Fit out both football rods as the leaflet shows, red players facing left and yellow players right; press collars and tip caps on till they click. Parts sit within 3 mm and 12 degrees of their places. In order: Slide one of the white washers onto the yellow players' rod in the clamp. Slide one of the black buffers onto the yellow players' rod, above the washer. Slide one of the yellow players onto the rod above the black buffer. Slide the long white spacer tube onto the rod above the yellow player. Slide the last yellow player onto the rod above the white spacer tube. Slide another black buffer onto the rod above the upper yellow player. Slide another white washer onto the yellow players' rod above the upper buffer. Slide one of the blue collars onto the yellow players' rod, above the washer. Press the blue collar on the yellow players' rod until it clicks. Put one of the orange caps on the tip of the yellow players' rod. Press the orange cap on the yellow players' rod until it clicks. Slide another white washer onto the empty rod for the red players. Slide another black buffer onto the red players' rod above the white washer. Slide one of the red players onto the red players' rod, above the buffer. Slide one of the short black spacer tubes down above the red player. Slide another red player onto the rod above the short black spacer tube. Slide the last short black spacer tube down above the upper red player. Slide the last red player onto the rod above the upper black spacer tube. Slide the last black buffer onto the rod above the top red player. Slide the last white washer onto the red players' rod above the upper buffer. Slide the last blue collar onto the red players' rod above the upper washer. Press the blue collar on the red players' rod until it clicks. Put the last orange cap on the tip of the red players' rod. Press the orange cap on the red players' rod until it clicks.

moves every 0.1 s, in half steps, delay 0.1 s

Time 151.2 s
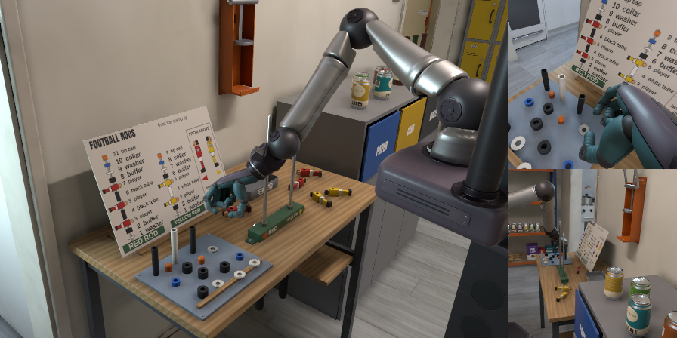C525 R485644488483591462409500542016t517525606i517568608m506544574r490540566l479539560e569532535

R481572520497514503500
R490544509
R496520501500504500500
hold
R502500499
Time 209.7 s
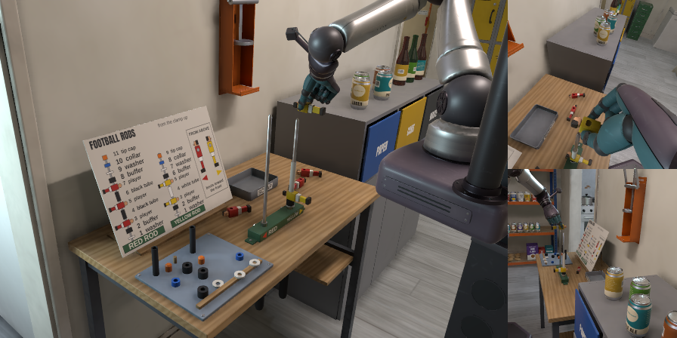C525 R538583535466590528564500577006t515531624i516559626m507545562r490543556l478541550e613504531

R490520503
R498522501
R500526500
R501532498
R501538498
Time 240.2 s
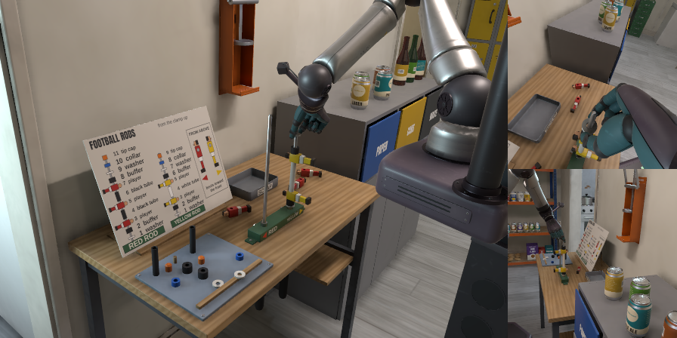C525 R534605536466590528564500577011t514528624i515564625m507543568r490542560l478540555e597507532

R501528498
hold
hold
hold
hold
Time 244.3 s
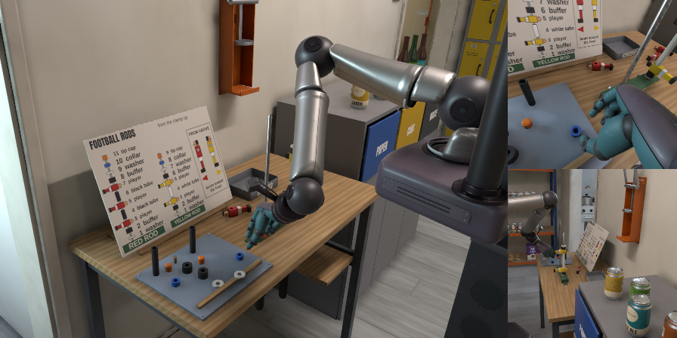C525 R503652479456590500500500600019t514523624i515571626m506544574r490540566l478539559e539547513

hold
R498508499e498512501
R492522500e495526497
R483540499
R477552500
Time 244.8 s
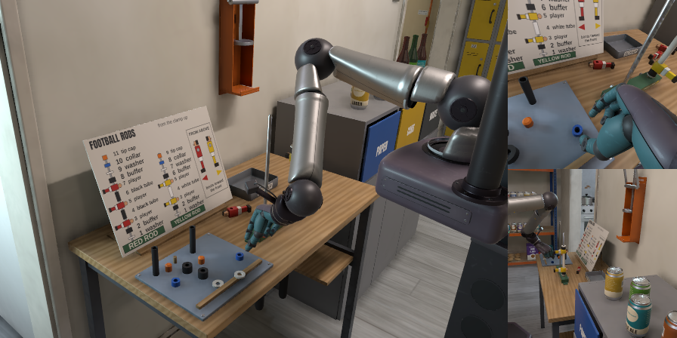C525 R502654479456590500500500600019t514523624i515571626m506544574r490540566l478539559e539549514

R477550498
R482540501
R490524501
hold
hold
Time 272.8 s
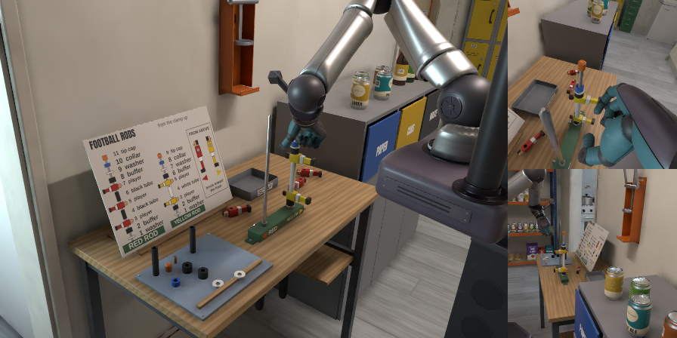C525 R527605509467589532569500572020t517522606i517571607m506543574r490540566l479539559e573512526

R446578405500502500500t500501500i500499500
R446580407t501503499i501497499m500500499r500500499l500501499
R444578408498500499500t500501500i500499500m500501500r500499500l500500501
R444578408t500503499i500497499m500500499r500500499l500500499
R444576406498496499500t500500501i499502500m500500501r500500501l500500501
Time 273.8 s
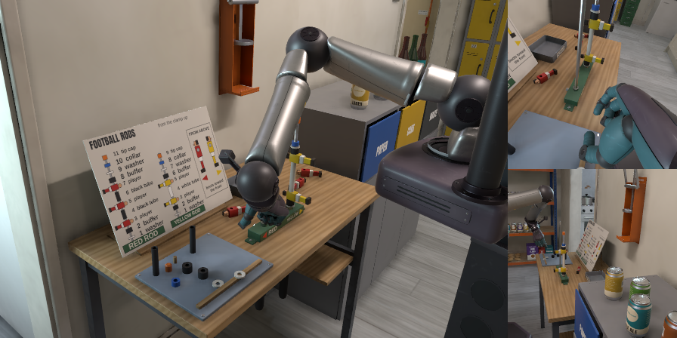C525 R503637470469590530569499573016t517525607i517569607m506543574r490540566l478539560e531543497

R445572410496492499500
R448570419498492499500
R458562441498494499500
R469550463
R483532484
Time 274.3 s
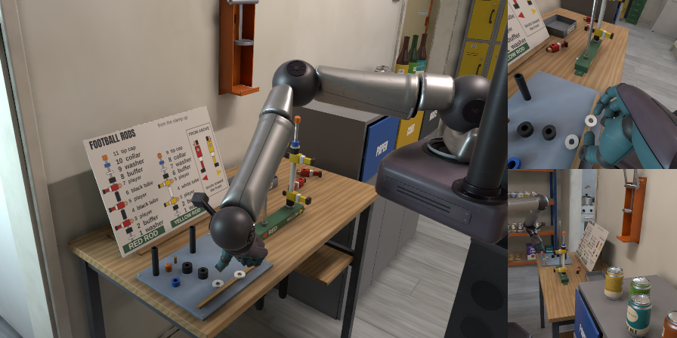C525 R491652452469591527565500576016t517525607i517569607m506543574r490540566l478539560e524557479

R494516493500498500500
hold
hold
hold
hold
hold
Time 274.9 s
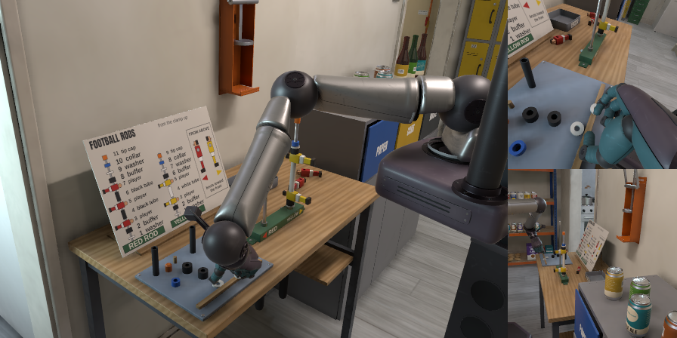C525 R489657450469591526564500577016t517525607i517569607m506543574r490540566l478539560e523560475

R502496501
hold
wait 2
R497510505498498501500
R492522509498496499500
R485540515
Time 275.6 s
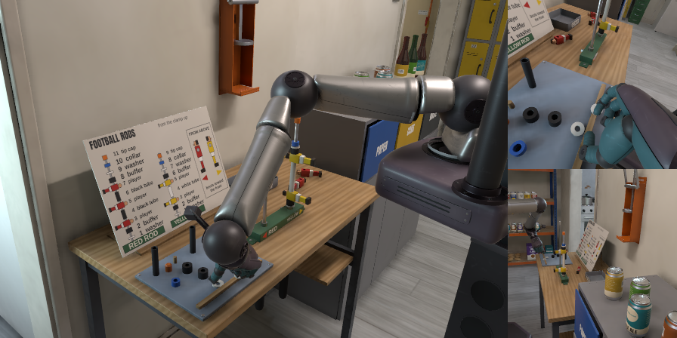C525 R488657450469591526564500577016t517525607i517569607m506543574r490540566l478539560e523560476

R482552516499494498500
R482550516
R487542514
R492524509498498501500
hold
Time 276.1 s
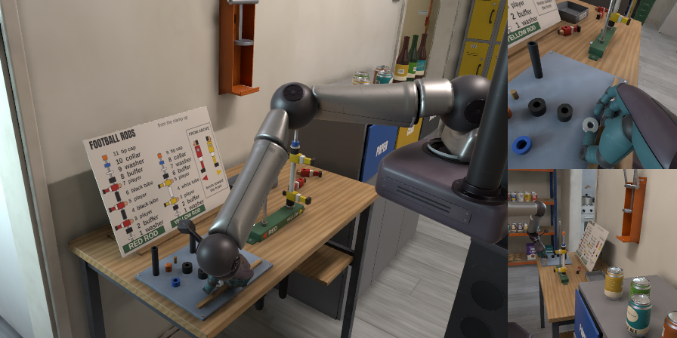C525 R485667453469592525561499579016t517525607i517569607m506543574r490540566l478539560e523566475

hold
hold
hold
Rt501505500i501496501
hold
Ri500495500
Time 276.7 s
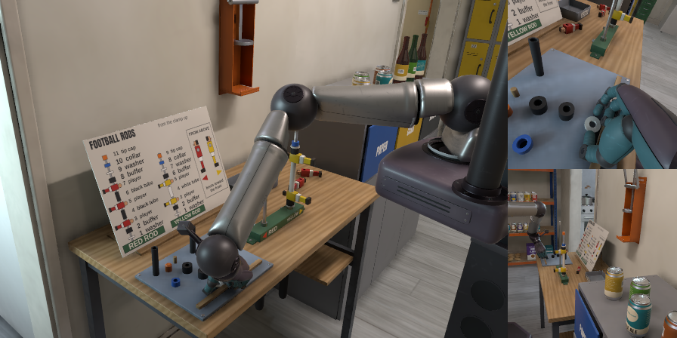C525 R484668454469592523561500579013t517527607i517567608m506543574r490540566l478539560e524567475

Rt500502500i500495500
Rt499499499i500498499m500500499r500500499l500500499
Rt500501498i501496498m500500497r500500497l501500497
R502496501t500502498
R503480503t500503499m500500497r500500497l501500497
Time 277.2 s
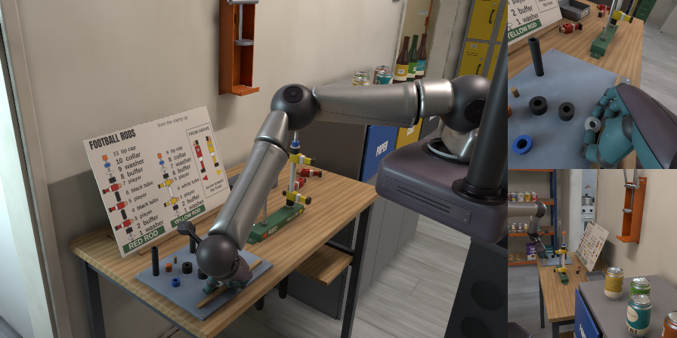C525 R484668454469592524561500579011t518528606i518564608m507543572r490540565l479539558e524567475

R507456509500504500500i500497499m500500497r500500497
R514426521500508500500m500500497l500501498
R525402537499514498500r500501498
R534388553497518497500e518424578
R541382563497522497500e524424585
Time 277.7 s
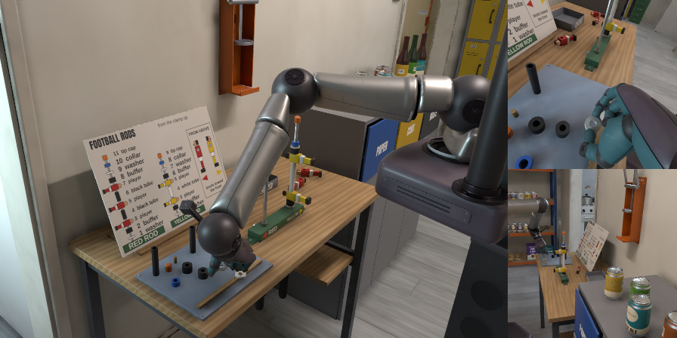C525 R487656458471592525565500576011t518528606i517565608m507543568r490541561l479540555e524560480

R545382568497520497500
R547380570499516496500i501496499m500501499e539400570
R551382571499508496500r500500499l500500499e549384561
R555384568499502496500t500503499i501495498m500501498r500501498e558382558
R557384569499494498500m500500498l500501498
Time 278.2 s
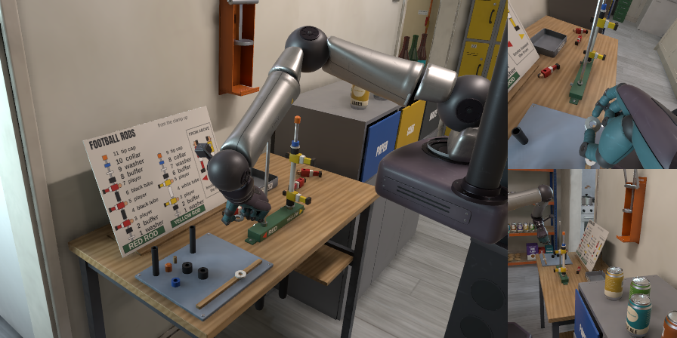C525 R496631471475593526573500569011t518528606i518565608m507544567r490541560l479540554e531540497

R559384568499488498500m500500498r499501498
R557384569502484499500
R557384569502484499500m500500499
R553384570502488501500e607406546
R550384573502490501500e614410540
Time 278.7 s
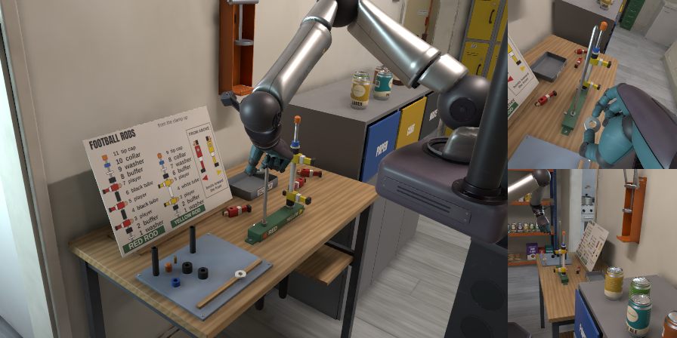C525 R507607485473594523566501575011t518528607i518565608m507544565r490542558l478541553e549517509

R545386577502494501500e620416532
R541388578505498503500e621420522
R535394579e616430513
R528406575503500503500e604444506
R514432565503500503500t499503498
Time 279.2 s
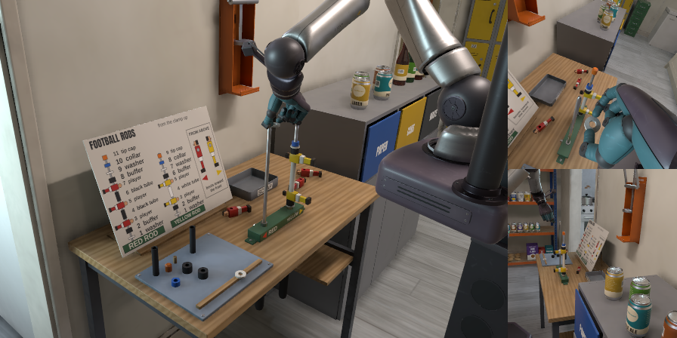C525 R516584501471593524564500577011t518528607i518565608m507544565r490542558l478541553e573499515

R506458548i500496498m500500501
R500480529t499502499i500497499m500500502r500499501l501499501
Rr500499502
R501496504m500500502l500499502
hold
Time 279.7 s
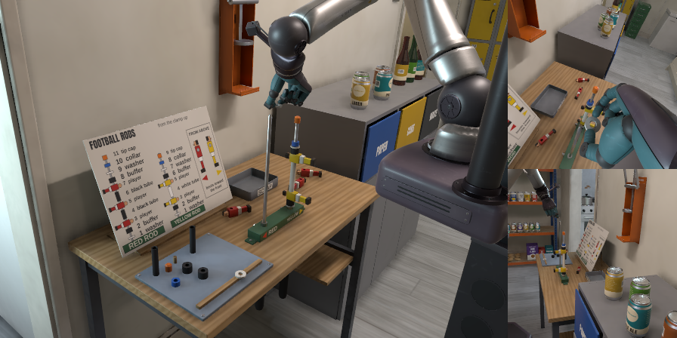C525 R516577509470592524564500577011t517528607i517565608m507544567r490541559l479540553e584495516

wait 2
R497502503
R490506509
R485512513
R484514515
R488518510
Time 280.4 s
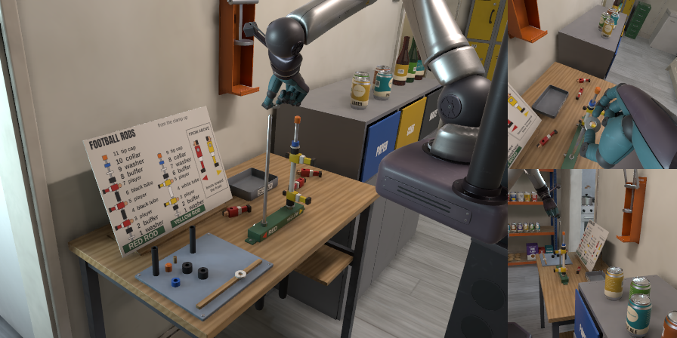C525 R515578511470592525564500577011t517528607i517565608m507544568r490541560l478540555e583495516

R493520506
R501524502
R502526499
R504530499
R502536499
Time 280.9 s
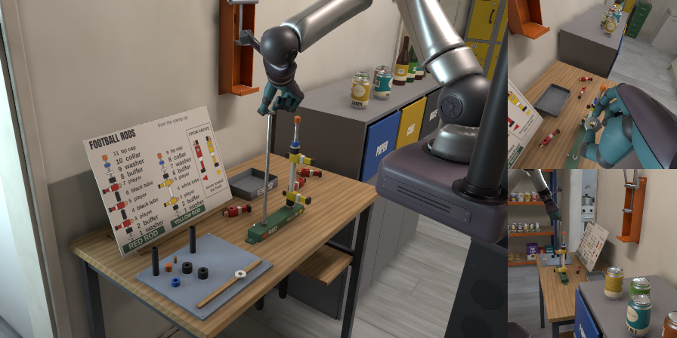C525 R513583512470592525564500577011t517528607i517565608m507544568r490541560l478540555e580498518

R502548499
R502562501e468536518
R502584499e456550521
R502606499e446564524
R504624499e440574523
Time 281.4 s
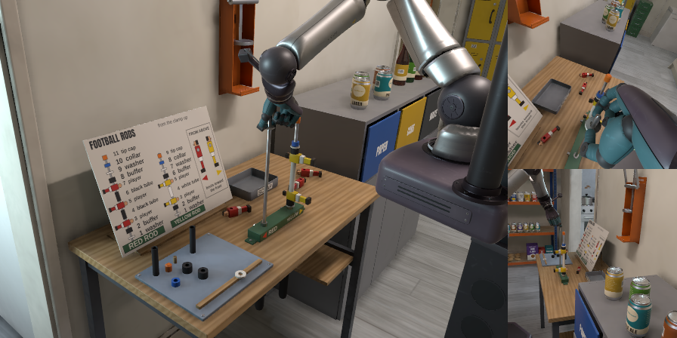C525 R513594512470592525564500577011t517529607i518564608m507544568r490541560l478540555e574504520

R504632499
R504634499
R504636499
R504636499
R504636499e443602506
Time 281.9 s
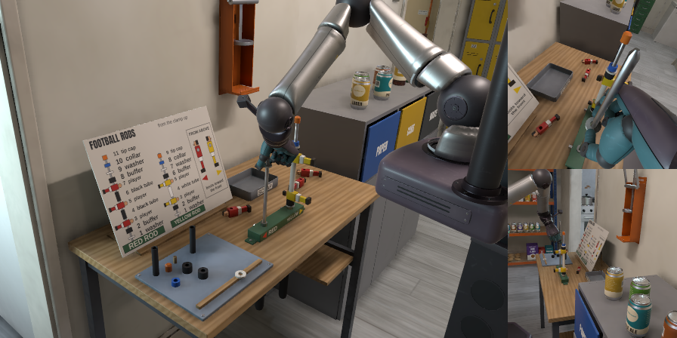C525 R513621512470592525564500577011t517529606i517564608m507544568r490541560l478540555e561520524

R502636499e449606504
R504634499t501502499i501496498l501500500e454606501
R504622499t501503499
R504604499
R502578499t500502499
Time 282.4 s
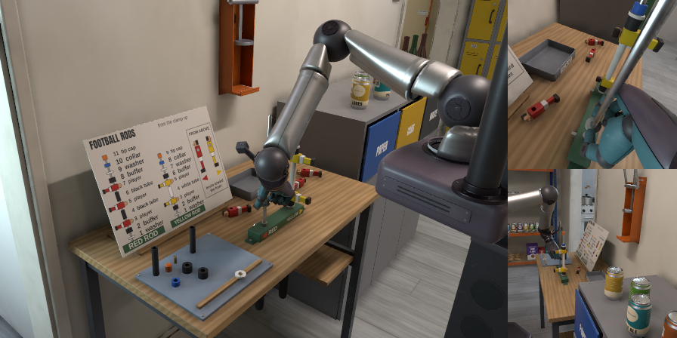C525 R513649512470592525564500577011t517529607i518564608m507544568r490541560l478540555e550541525

R502552499t500503499
R502528499t500502499i500497499
hold
hold
hold
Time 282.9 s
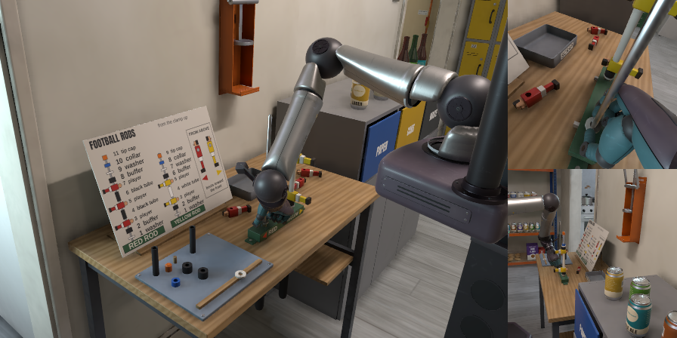C525 R513660512470592525564500577011t518529607i518564608m507544568r490541560l479540555e547549523

hold
Rt500501500i500499500
Rt500499500i500501500
Rt500496501i500503500
Rt499496500i499504500
Rm500500501r500500501
Ri500502500m500499503r500500502l500500502
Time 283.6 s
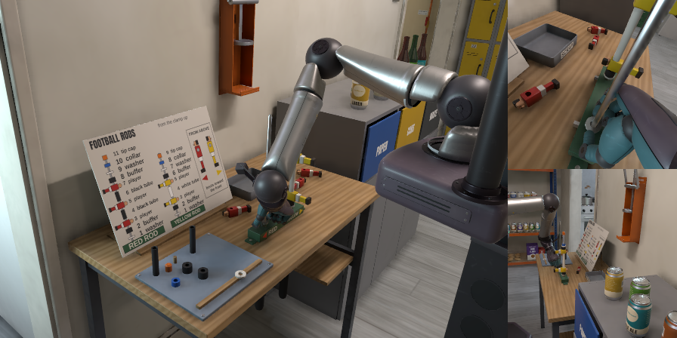C525 R513661512470592525564500577015t517526607i517567608m507544568r490541560l479540555e547550523

Rm500499505r500500503l501499503
R504496499
R507488496t500501500m500500503r500500502l501499502
R512478492r500500502l500500502
R521464486
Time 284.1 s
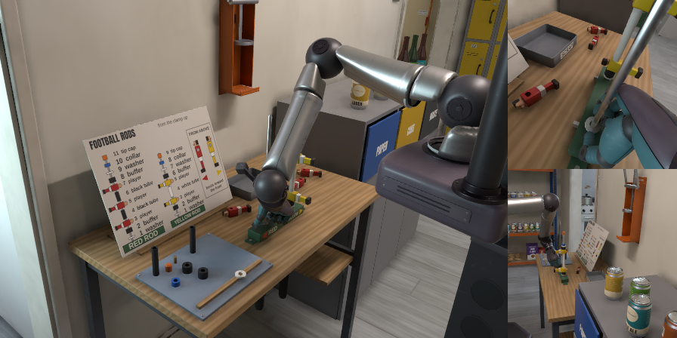C525 R513660512470592525564500577016t517525607i517569608m507543573r490541563l479539558e547549523

R526456482
R527458480m500500501r500499501
R524466483
R517478487r500499501
hold
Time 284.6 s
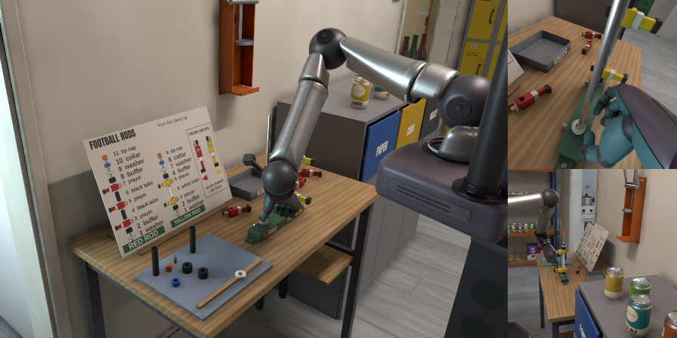C525 R517653508470592525564500577015t517526607i517569608m507543574r490540566l479539559e549543524

hold
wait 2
Rt500499501i499501502
Rt501494508i498508510
Rt502480516i498522516
Rt502470515i499529513
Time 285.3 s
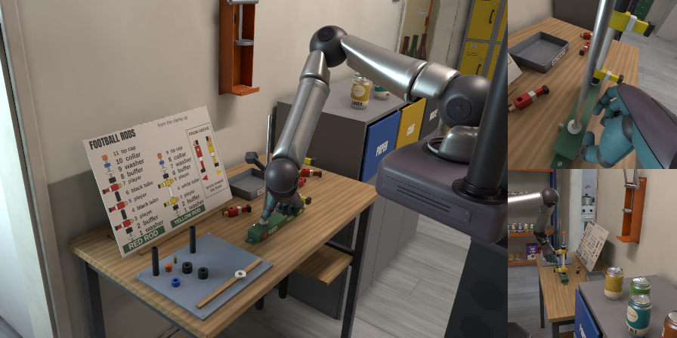C525 R518651508470592525564500577019t517524609i516572612m506543574r490540566l479539559e549542524

Rt499471507i500523505
Rt497482501i500513499
Rt497492499
Rt498497499i500503499
hold
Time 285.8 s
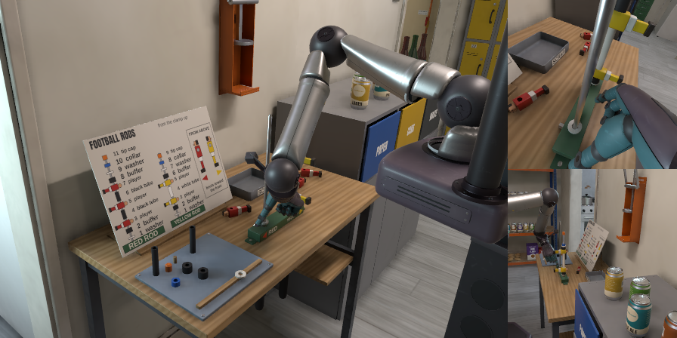C525 R518651508470592525564500577070t516489623i515604624m506543574r490540566l479539559e549542524

R500498492500498500500t499511501i500488501
R493498477501494502500t500516502i500489502
R482496451503488503500t500515501i500487501e474512476
R469494421504480505500t500511500i500488500
R455490401504472505500t500510500i500489500
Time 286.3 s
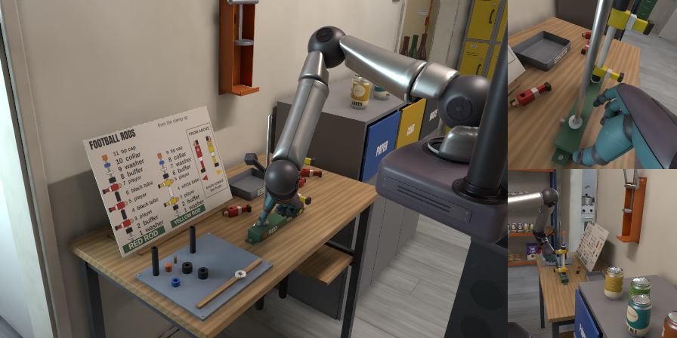C525 R517651504469592524561500579051t515503625i515593626m506543574r490540566l479539559e547543522

R443488389504470505500t500513500i500490500
R433486388504470505500t500511500i500489500
R423484391501472504500t500509500i500489500
R416484395501476504500t500499500i500497500e455514421
R414488396501482502500t500505499i501493499m500500498r500500498l500500499e459518422
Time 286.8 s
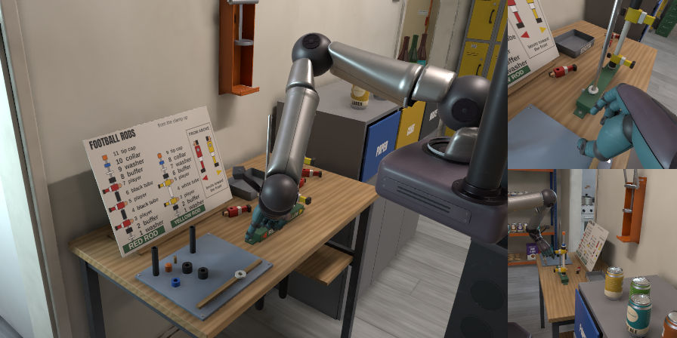C525 R504649483461590520545500590025t515519625i515575626m507543574r490540566l479539559e536545507

R416494395501486502500t500500499i500498500m499500500r500501500l500500501e460526420
R421502398500490500500t500505499i500494499m500500499r500500499l501500500
R432510415500492500500t500502500i500501500m500500501r500500501l501500501
R446520443t500503500i500496499m500501500l501500500
R466520468499496502500t500500501i500502500m500500501
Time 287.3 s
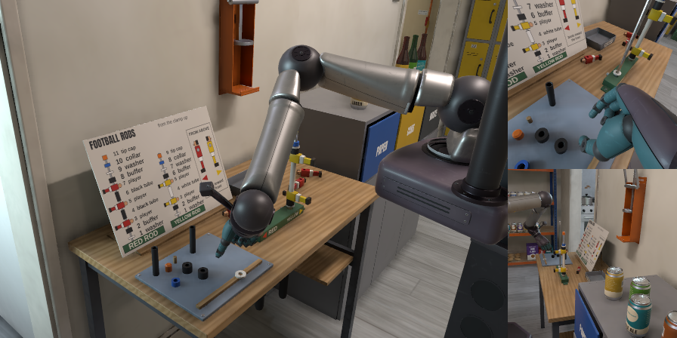C525 R486648462459590516535499594019t515522624i515569625m506543573r490540565l479539559e527551491

R482514487t500502500i500497500m500501500
Rt500499500i500502500m500500501
Ri500501500
R502498499500500500500t500499500
hold
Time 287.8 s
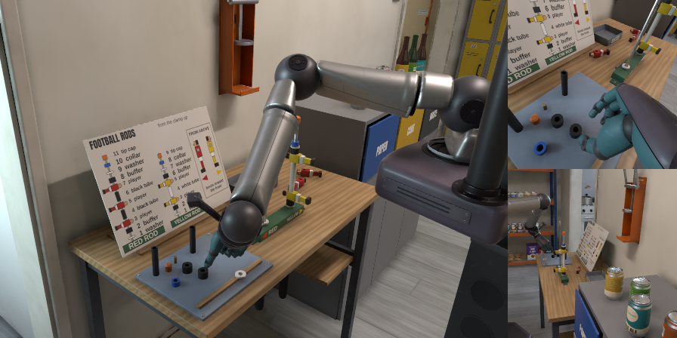C525 R481651458458590515534500594019t515523624i515570625m506543575r490540566l479539559e526554486

R502500501
R499508502
R493522504
R483538507
R477550509
R477550509
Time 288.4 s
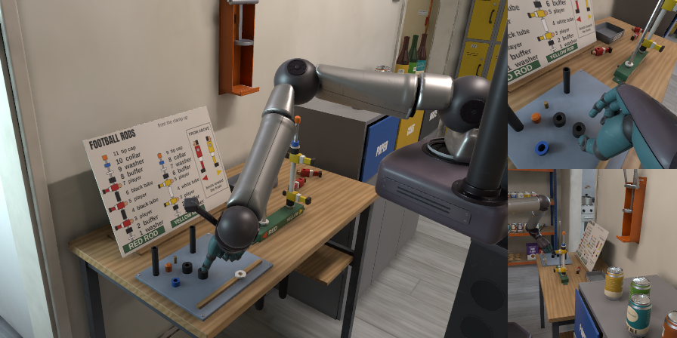C525 R479656459459590515534500594019t515523624i515570625m506543575r490540566l479539559e525556486

R483540507
R490526503
hold
hold
hold
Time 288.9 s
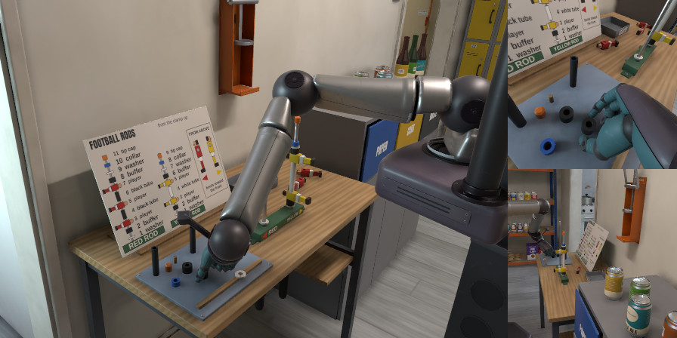C525 R476663460459590515534500594019t515523624i515570625m506543575r490540566l479539559e525562483

hold
Rt500505500i500497500
hold
Ri500497500
Rt500504500i500497500
Ri500497500
Rt500504500i500497500
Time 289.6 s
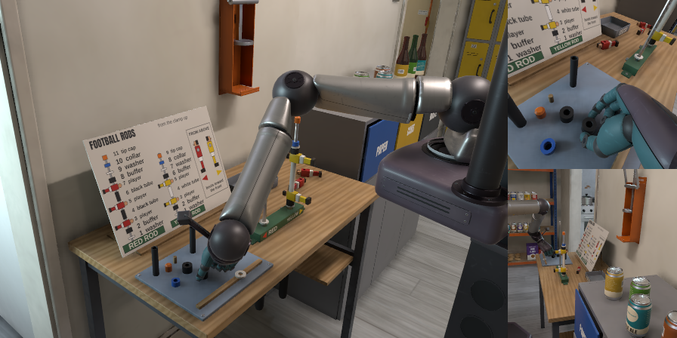C525 R476663460459590515534500594012t515528624i516567625m506543575r490540566l479539559e525562483

Rt500504500i500497500
Rt500502499m500500499
Rt501507498i501492498m500500497r500500498l500500498
Rt501512496i502487496r500500497l500500497
R502488501t501513496m500500497r500500497
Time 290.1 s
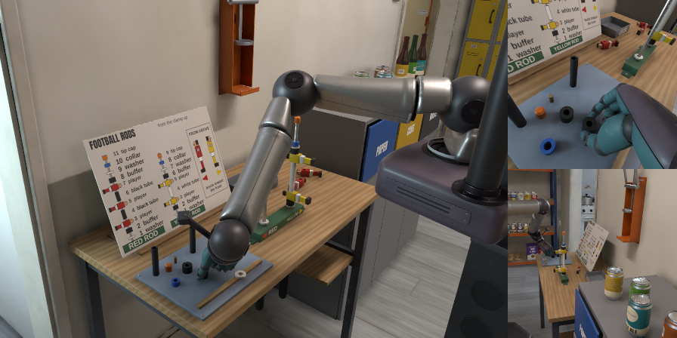C525 R476663460459590515534500594009t515530624i516565625m506543573r490540565l479539559e525562483

R505472505t501514496i501487496m500500497r500500497l501500497
R515444510500504500500m500500497r500500497
R529418521500510500500m500500497r500500497l501501498
R543396533501516502500m500500497r500500497l500500498
R556388544501520502500e525424559
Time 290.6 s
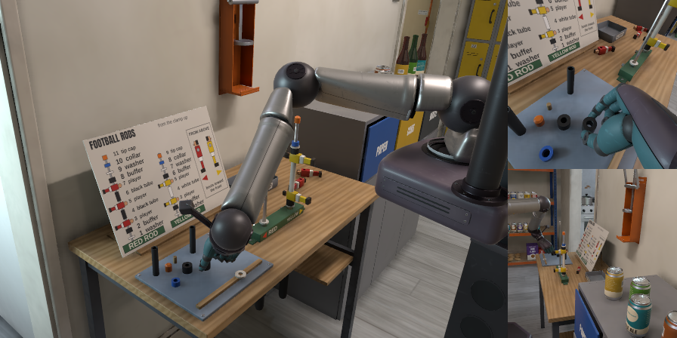C525 R478655462459590516536500593008t515531624i515564625m507544569r490540560l479539555e526556486

R565386552501520502500t501513496m500500497r500501497l500500498e533422565
R568386555500520500500
R567384558502520499500m500500497l500501499
R563384561502518499500
R559382562502514499500m500501498r500501499l500501499e564388542
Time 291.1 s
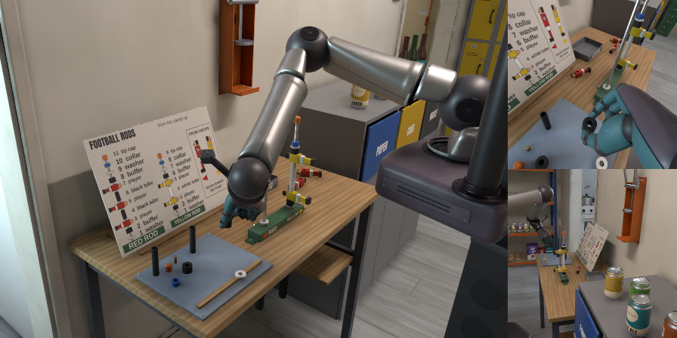C525 R490632472461589521548501588008t515531624i515564625m507544564r490541557l479540552e533539500

R554382564500512500500e575382537
R552380564500510500500e585386536
R552380564500508500500r499502499l500501500e592400538
R552380566500508500500
R553382568500508500500
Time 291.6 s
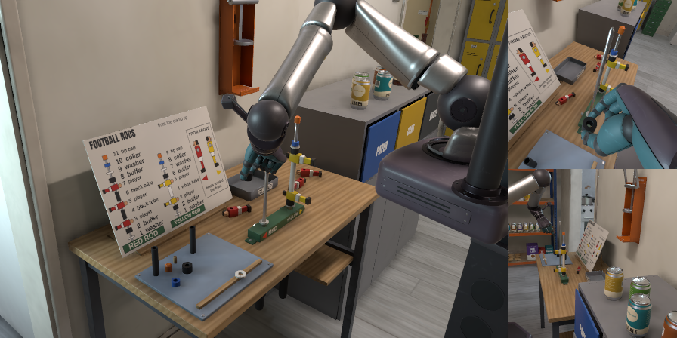C525 R501608485462589524555501583008t515531624i515564625m507545562r490542556l478541551e549516509

R555384568499510498500
R557384567501510498500
R554388566501510498500e618430512
R552396564499510498500
R540418559500508500500
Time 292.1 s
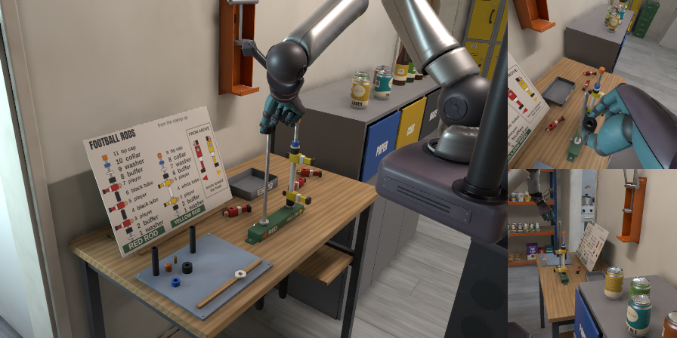C525 R512584499464590527560500580008t515531624i515564625m507545562r490543556l478542551e573498514

R525444549500506500500
R510470535
R503486518
R502494508502502499500
R502496501
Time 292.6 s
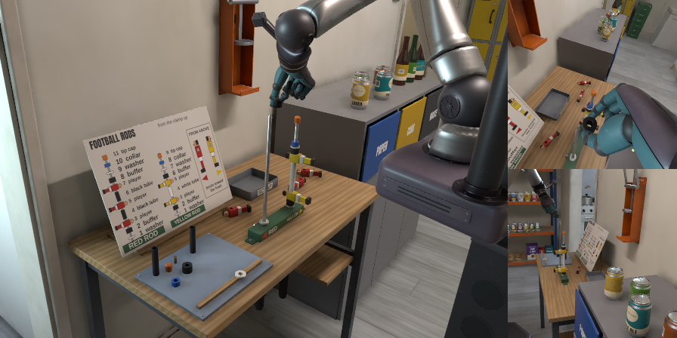C525 R517573508466590527563501577008t515531624i515564625m507545562r490543556l478542551e587492514

hold
hold
R497504505
R490508509
R485514513
